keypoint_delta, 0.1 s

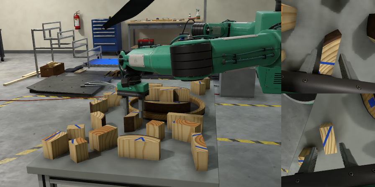R 290 331 1555, -1 100 0, -91 -1 -41, 50. L -37 390 1098, 0 100 0, -91 0 42, 49. Camera 441, -1 27 96, 100 3 0

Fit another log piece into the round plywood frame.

R500500500 L500500500536500482463500516
